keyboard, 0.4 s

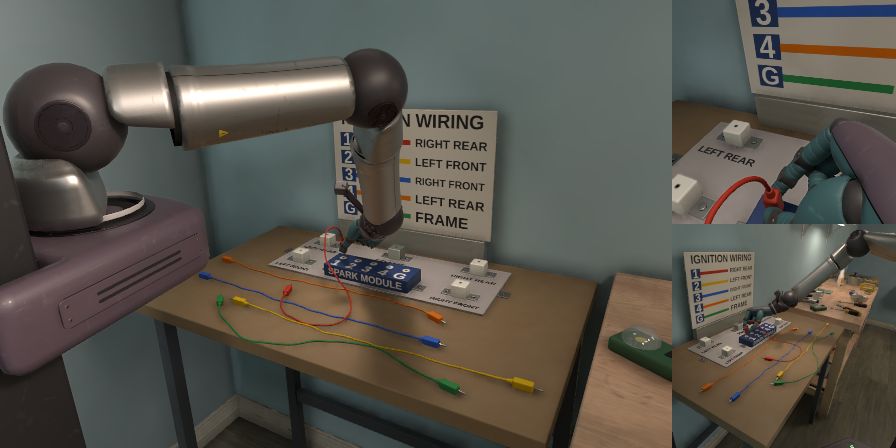R 2 432 1089, -55 73 39, 46 -13 88, 2, tips 15 34 124, 18 56 126, 6 45 62, -10 43 56, -22 42 50. Base. Camera 503, -2 33 94, 100 5 0

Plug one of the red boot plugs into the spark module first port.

> r4 k1 j1 x2 thumb -1 -5 2 index -2 4 3
